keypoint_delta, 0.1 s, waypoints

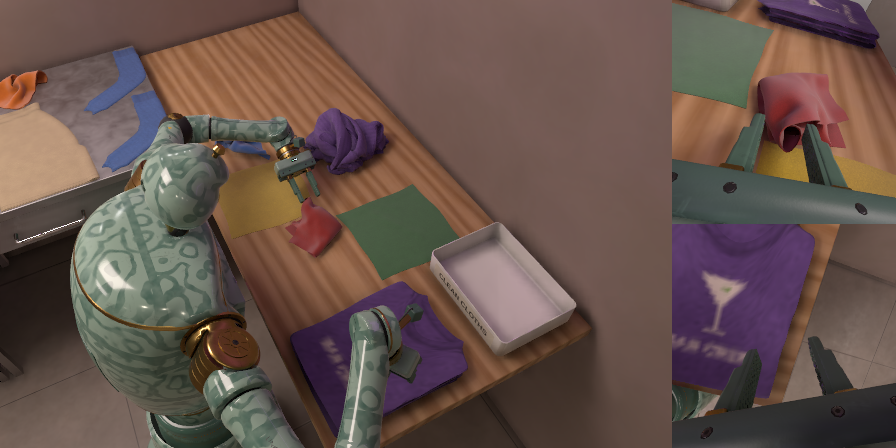R 87 998 462, 24 96 13, 83 -13 -54, 50. L -115 1128 1058, 42 48 -78, -88 0 -47, 40. Base. Camera 1984, -3 77 64, 100 3 0

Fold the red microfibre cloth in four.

R500500500 L487475515496516508496515509 B500500500
